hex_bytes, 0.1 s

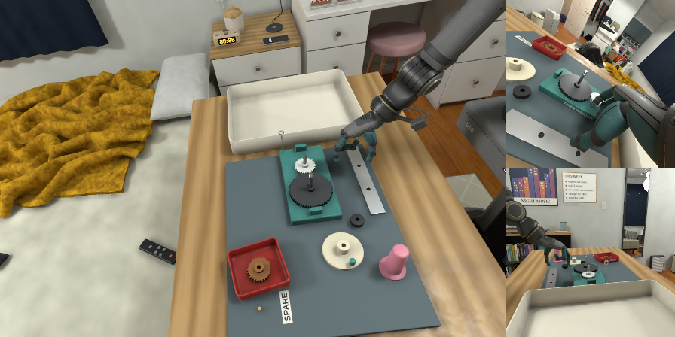R 160 551 488, -7 98 -21, -100 -5 7, 40, tips 13 3 104, 13 75 105, 5 36 62. Base. Camera 634, -10 75 66, 99 14 0

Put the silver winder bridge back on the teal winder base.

8087B58758347687A980A800800800800800800800800800800800800
